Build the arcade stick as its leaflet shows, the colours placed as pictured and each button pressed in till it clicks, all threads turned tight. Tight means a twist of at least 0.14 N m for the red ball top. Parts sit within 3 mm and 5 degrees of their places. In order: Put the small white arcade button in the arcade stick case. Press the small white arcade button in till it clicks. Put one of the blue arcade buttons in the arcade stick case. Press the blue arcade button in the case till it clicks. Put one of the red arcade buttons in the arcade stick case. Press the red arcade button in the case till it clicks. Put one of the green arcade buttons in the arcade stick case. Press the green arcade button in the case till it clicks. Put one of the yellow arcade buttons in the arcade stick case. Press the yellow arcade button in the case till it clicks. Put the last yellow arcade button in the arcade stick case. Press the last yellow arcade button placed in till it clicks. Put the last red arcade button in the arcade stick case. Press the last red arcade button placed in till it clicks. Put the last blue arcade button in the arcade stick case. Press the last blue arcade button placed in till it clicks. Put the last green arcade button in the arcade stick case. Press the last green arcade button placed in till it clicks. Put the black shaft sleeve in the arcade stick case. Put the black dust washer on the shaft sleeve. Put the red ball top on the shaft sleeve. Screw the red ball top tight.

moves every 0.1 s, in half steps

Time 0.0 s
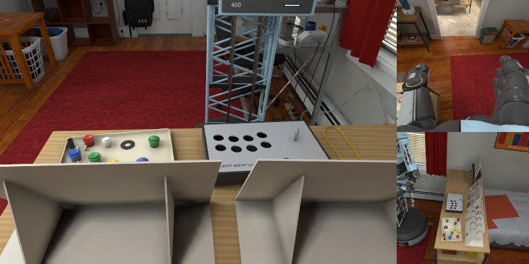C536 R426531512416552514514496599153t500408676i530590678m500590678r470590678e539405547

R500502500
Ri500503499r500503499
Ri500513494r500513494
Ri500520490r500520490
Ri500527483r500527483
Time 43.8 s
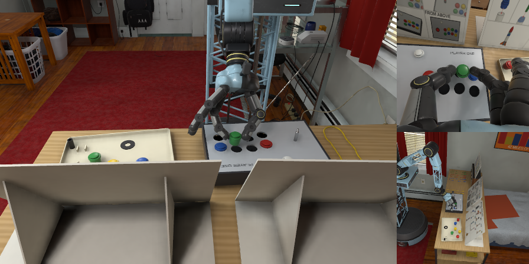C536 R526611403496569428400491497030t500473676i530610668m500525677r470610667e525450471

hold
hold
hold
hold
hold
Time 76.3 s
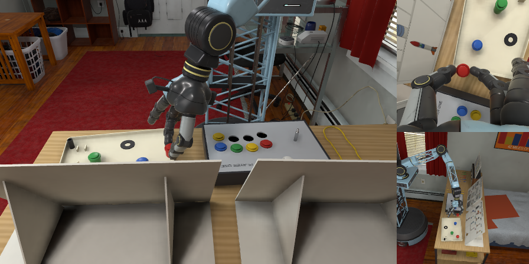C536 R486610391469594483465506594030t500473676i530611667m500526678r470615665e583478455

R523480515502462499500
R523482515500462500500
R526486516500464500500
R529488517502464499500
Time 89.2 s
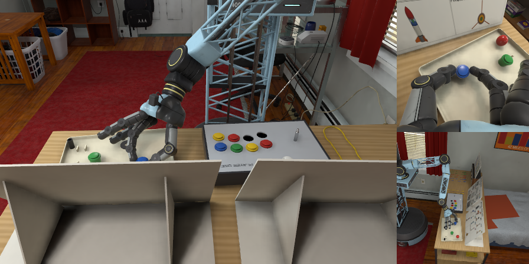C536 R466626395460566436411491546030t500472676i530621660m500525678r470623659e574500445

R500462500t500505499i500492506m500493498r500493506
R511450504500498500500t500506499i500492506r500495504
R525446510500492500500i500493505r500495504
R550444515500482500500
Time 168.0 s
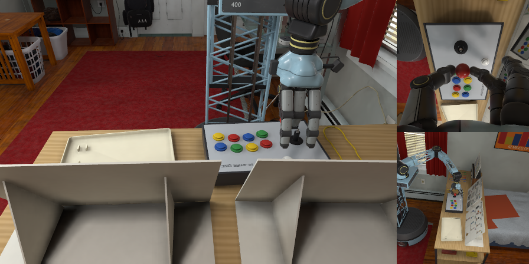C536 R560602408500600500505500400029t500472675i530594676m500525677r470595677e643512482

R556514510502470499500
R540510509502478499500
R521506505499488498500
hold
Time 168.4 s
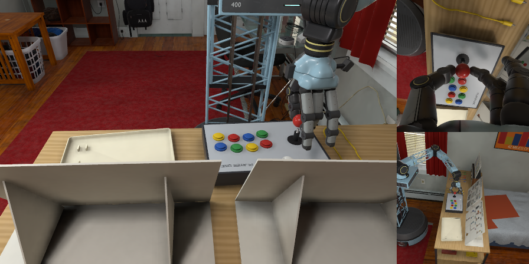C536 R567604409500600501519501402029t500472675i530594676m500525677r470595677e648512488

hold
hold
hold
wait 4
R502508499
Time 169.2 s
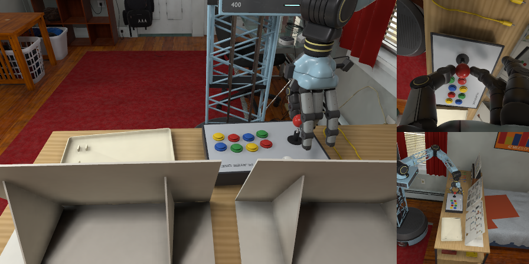C536 R567604409500600501519500402029t500472675i530594676m500525677r470595677e648512487

R504516500
R503518501
R501514502e504508503
R500512500
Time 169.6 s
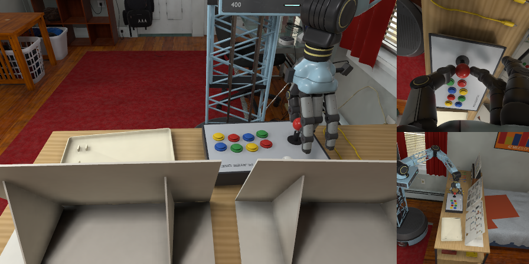C536 R567607409500600501519501402029t500472675i530594676m500525677r470595677e648513487

R500512500
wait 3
Rt500506498m500492498
Rt500501500m500499500
R502504499500502500500t500499500m500501500
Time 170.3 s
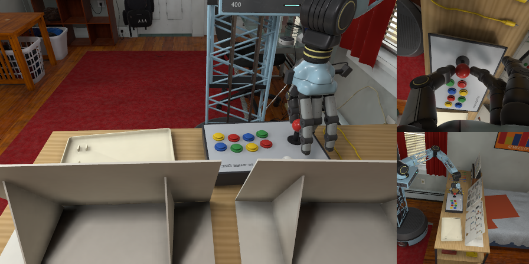C536 R567608409500600501519501402031t500471676i530594676m500526678r470595677e648514487

R502504499500496500500
R500504500500468500500t500499500m500501500e501496502
R500504500500436500500t500499500i500502499m500502500r500502499
R500502500498420501500t500496500m500504500e498488501
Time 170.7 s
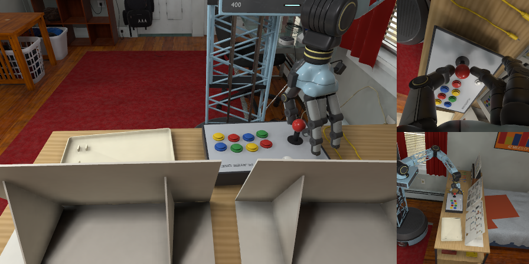C536 R568608409500600501548501412035t500470676i530595676m500527678r470596676e648514487

R500502500498416501500m500504500e503490505
R498502501501416502500e502492504
R500502500501418502500i500513493m500502500r500514492e498486501
R497502499500418500500i500517491r500517490e497488499
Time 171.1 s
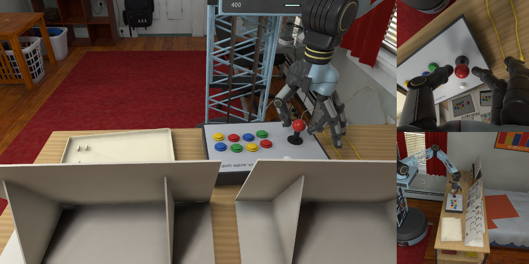C536 R568608409500600500589501455042t500466676i530602672m500531678r470604672e648512488

R498502501500416500500i500521487m500501500r500519487
R500502500500416500500i500516489r500515489e498486501
R500500500500424500500i500511491r500511492
R498502501501452502500i500506495r500507495
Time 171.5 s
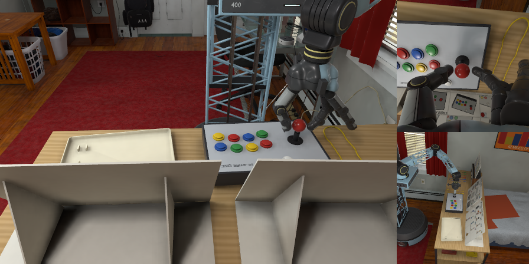C536 R568608409500600500599500511042t500466676i530622659m500531678r470623659e647510487

Ri500504497e501496502
R500502500500498500500r500501499
hold
R500502500
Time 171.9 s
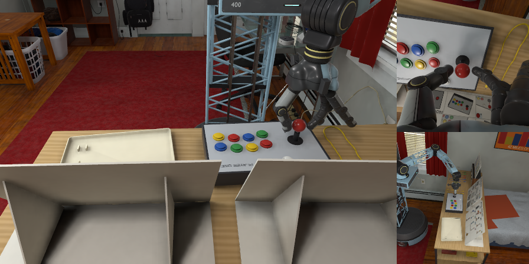C536 R567608409500600500599500514042t500466676i530625657m500531678r470623658e647510487

Rr500502498
hold
hold
R498504501
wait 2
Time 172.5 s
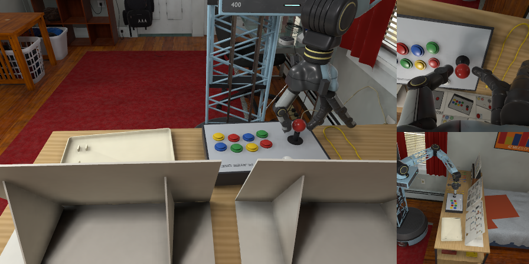C536 R567608409500600500599500514042t500466676i530625657m500531678r470623659e647510487

hold
Rt500503500m500497500r500502498
R500500500500502500500t500507500m500494500
Rt500510500m500491500
R500502500500506500500t500511500m500489500
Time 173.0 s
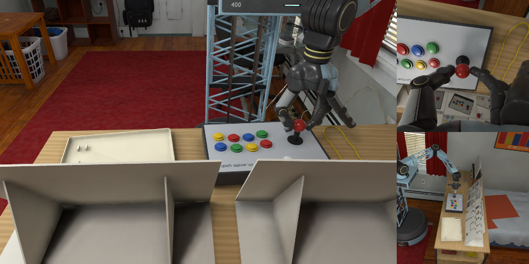C536 R567608409500600500599500513031t500471676i530625657m500526678r470622659e647510487

R500502500500534500500t500501500m500496500e504504504
R500504500500564500500t500506497i500498502m500490496r500501499
R500504500500580500500t500514494i500495505m500479491r500497502e504508503
R500502500499584498500t500520492i500491508m500473488r500494505
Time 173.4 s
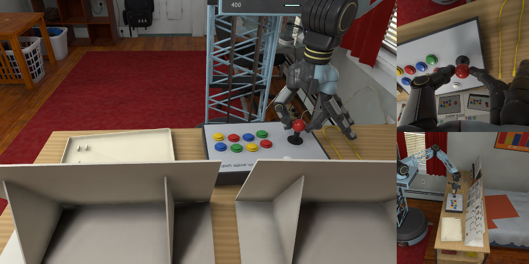C536 R567608409499600501594501467028t500472676i530621660m500523677r470618663e648512487

R500502500499582498500i500492507m500474489r500493506e500502500
R500500500500582500500t500520493i500492506m500473489r500494504e504506503
R500500500500582500500i500492506r500495503
R500500500500582500500r500495503e500500500
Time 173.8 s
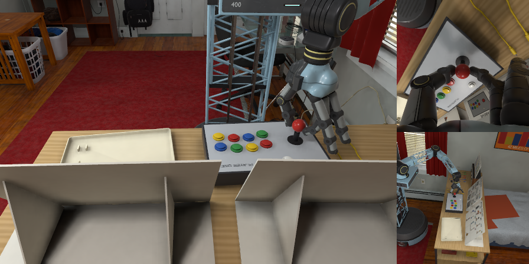C536 R567608409500600501559501419027t500473675i530609669m500523677r470609669e648513487

R500500500499582498500i500498501r500493504e500504500
R500500500500582500500r500492504
R500500500500582500500e500502500
R502500499499584498500i500497502r500494503
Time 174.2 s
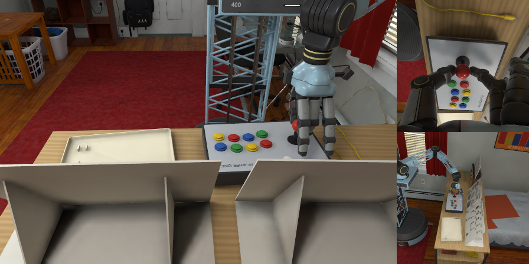C536 R567608409500600501502501400027t500473675i530608670m500523677r470601673e648515487

R502500499499586498500i500495503r500493503e500500500
R500500500499586498500
R502500499500584500500e501500502
R502500499500584500500e501500502
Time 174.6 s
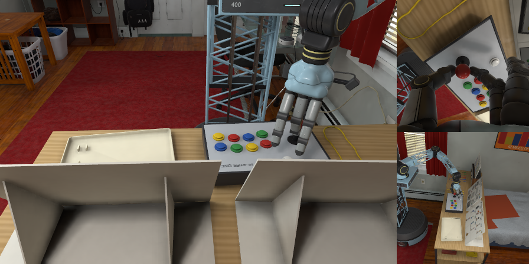C536 R567608410500600500443501418027t500473675i530603673m500523677r470595676e648516487

R502500499500584500500i500498501e501500502
R501500497500582500500e500500500
R501500497499582498500e500500500
R501500497499582498500
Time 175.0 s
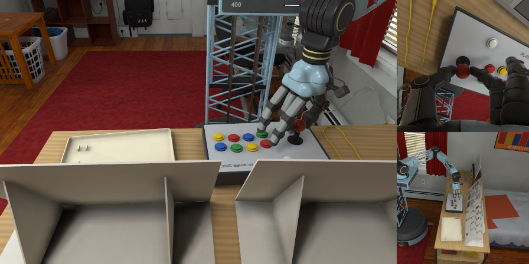C536 R567608410501600500406501466027t500473675i530602674m500523677r470595676e649517488

R501500497499582498500i500498501e501496502
R501500497500582500500
R501500497500582500500e504504504
R501502497499582498500
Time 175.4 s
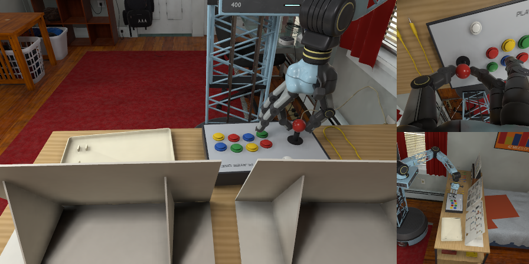C536 R567608410500600500403500526027t500473675i530600674m500524678r470595676e649518488

R499500498499582498500e500500500
R499500498499582498500
R499502498500582500500e501496502
R499502498500582500500e501496502
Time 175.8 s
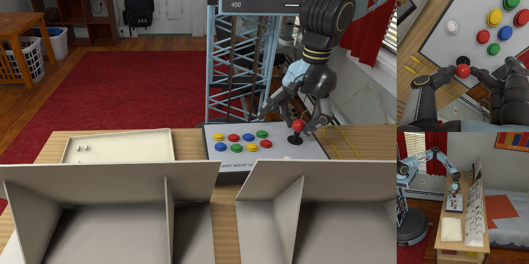C536 R567608410500600500435500576027t500473675i530600674m500524677r470595676e649519488

R499500498500582500500e501498502
R499502498499582498500e500500500
R499502498499582498500
R499502498500582500500e501494502
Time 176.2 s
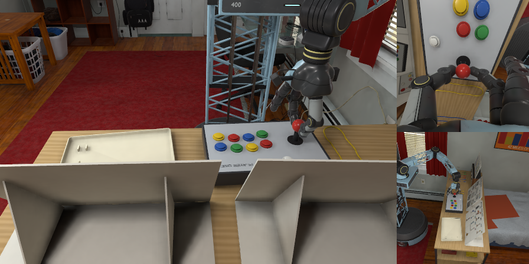C536 R567608410500600500490500600027t500474675i530600674m500524678r470595676e649519488

R500502500500582500500e501498502
R500500500498566501500
R500502500497534499500
Re501496502
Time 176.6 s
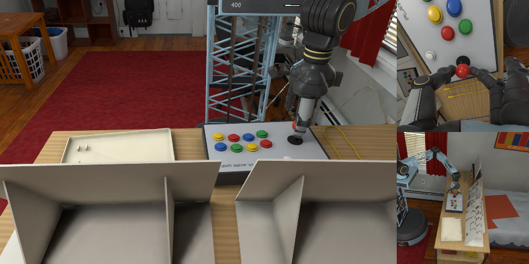C536 R567609410500600499528501596027t500473675i530600674m500524677r470595676e650519489

R499500498500500500500
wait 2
Rt500510497i500499500m500484495
Rt500501500i500499500m500498500
R500502500500502500500t500499500i500501500m500501500
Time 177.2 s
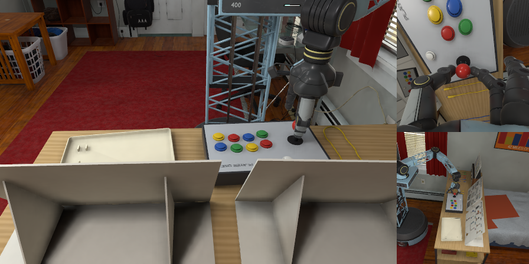C536 R567608409500600500528500596030t500473676i530599675m500525678r470595676e649520488

R500502500500496500500
R500502500500468500500t500499499e501494502
R498502501498436501500i500499500m500500499e501496502
R498502501498420501500t500496500m500503500e501494502
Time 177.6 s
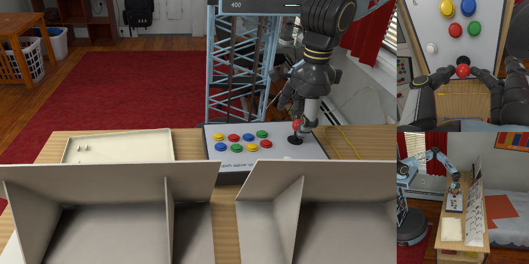C536 R567608409500600499498501600033t500471675i530600675m500527678r470595676e650520488

R498502501500418500500t500494500i500511493m500506500r500514493e501490502
R500502500500418500500t500495500i500519488m500506500r500517491e496490497
R500502500500418500500i500519487m500503500r500517490e496492497
R500502500500418500500r500516489e501490502
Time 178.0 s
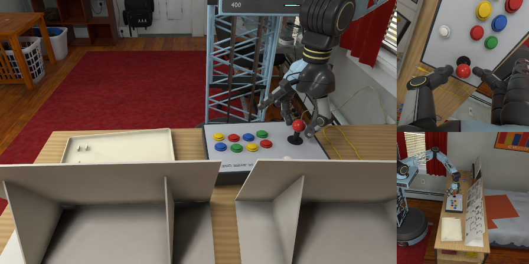C536 R567608409500600499441501581043t500466675i530618663m500532678r470613666e649519488

R498502501500418500500i500506495r500513490e500494500
R500502500500418500500i500505496
R500502500500418500500i500505496r500504496e501488502
R500502500501418502500i500504497e501496502
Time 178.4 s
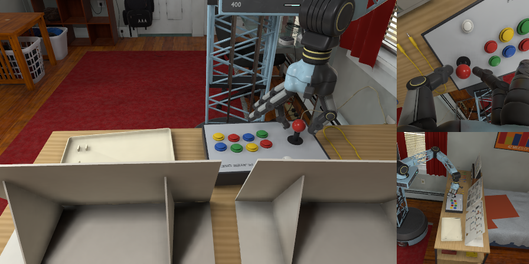C536 R567609409501600500406501533044t500466675i530623659m500532678r470623658e649518488

R498500501501418502500
R500502500500418500500r500501499e496490497
R499502498500420500500e501492502
R499502498500420500500e501492502
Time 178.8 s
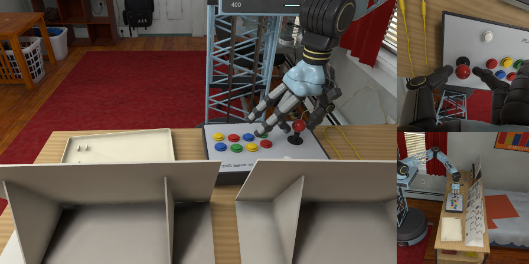C536 R567609409500600500404500474044t500466675i530624658m500532678r470624657e649518488

R500500500500418500500e501492502
R498502501500418500500
R498502501500418500500e501490502
R500502500500418500500e501494502
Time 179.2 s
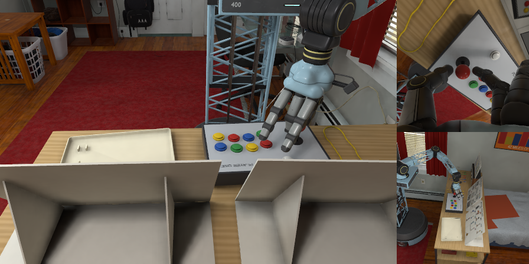C536 R567608409501600500436501423044t500466675i530624658m500532678r470625657e648516487

R498502501500416500500
R500502500500414500500e497488499
R497502499501414502500e501494502
R500502500501416502500e501494502
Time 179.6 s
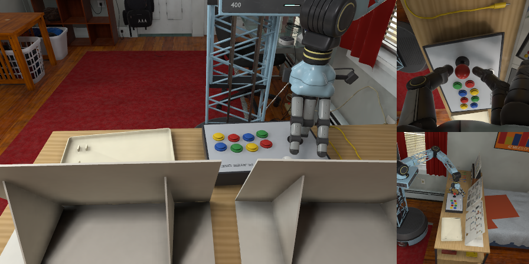C536 R567608409500600501494501400044t500466675i530624658m500532678r470625657e648516487

R500502500500418500500e501492502
R498502501500418500500
R498502501500418500500e502488504
R500502500500418500500
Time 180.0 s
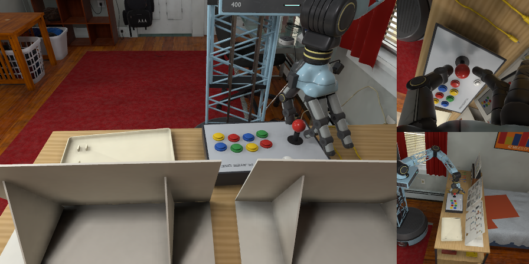C536 R567608409500600501552500415044t500466675i530624658m500532678r470625657e648514487

R500502500500418500500e502490504
R500502500500418500500
R500502500501418502500e502492504
R500500500501418502500e502492504
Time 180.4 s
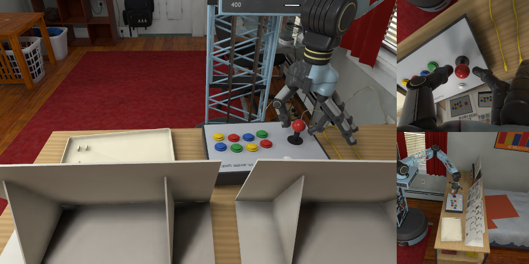C536 R567608409500600501592501460044t500466675i530624658m500532678r470625657e648513487

R498502501500418500500
R498502501500420500500e498486501
R498502501500434500500
R502502499500464500500
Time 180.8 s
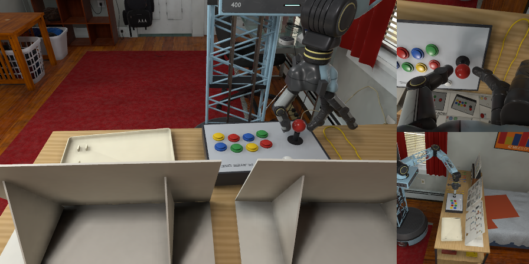C536 R567608409500600500599500511044t500466675i530624658m500532678r470625657e648511487

hold
R498502501
hold
R500502500t500502500m500497500
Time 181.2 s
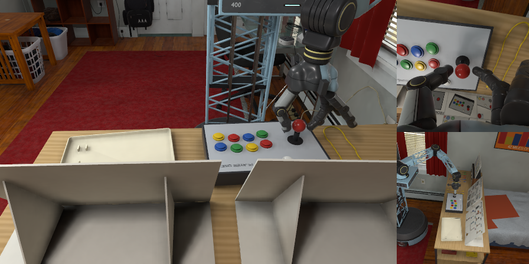C536 R567608409500600500599500512043t500466675i530624658m500532678r470625657e647511487

R499502498500502500500t500505500m500494500
Rt500509500m500491500
R498502501500502500500t500511500m500489500
R498500501500516500500t500511500m500489500e504504504
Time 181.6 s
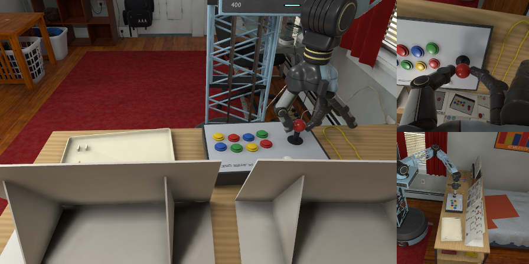C536 R567608409500600500600500510029t500473676i530624658m500525679r470625657e647511487

R500502500500548500500t500501499m500495498r500499501
R500504500500572500500t500507496i500498502m500484493r500496504e504506503
R500502500500582500500t500515493i500494505m500474488r500493506
R500502500500584500500t500518493i500491508m500473488r500492506e504502504
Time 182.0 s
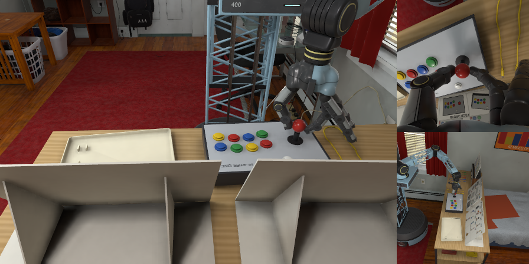C536 R567608409499600501591501459027t500473675i530620661m500523677r470620661e648512487

R498500501500582500500t500519493i500491507m500472488r500492506e504508503
R500500500499582498500i500492506r500492506
R500500500499582498500t500518494i500494504r500492505e500500500
R501500502499582498500m500473489r500492505
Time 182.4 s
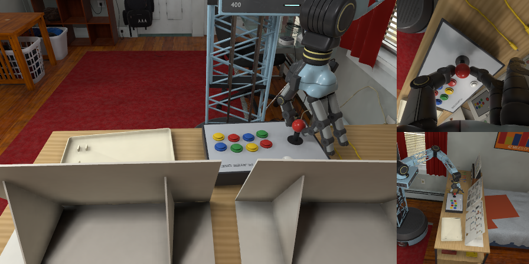C536 R567609409500600501552501414027t500473675i530607671m500523677r470609668e648514487

R503500501500582500500r500492505e504504504
R502500499500582500500i500502498r500492505
R502500499500582500500r500492505e501498502
R502500499499584498500r500492504e501498502
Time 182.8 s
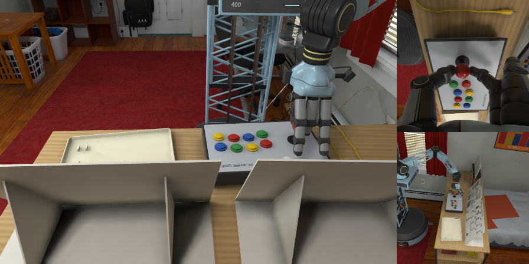C536 R567609409500600501493501400027t500473675i530602674m500523677r470600674e648515487

R502500499499584498500e500502500
R502500499499584498500e500500500
R502500499499582498500
R504500498500582500500e501498502
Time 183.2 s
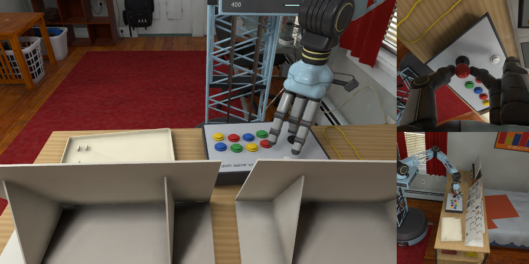C536 R567609410501600501437501422027t500473675i530602674m500523678r470596676e648516487

R504500498500582500500r500498501e505500506
R504500498500582500500e505500506
R503500496499582498500e501496502
R503500496499582498500e501496502
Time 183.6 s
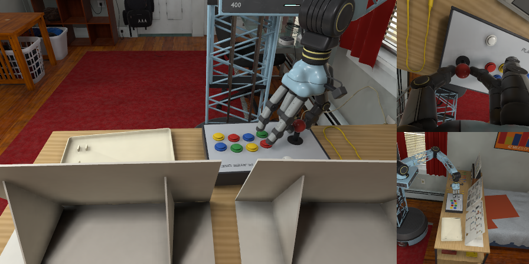C536 R567609410501600501404501472027t500473675i530602674m500523678r470595676e649518487

R503500496497582499500e501500502
R503500496498582501500
R502500495500582500500e501494502
R500502496499582498500e500498500
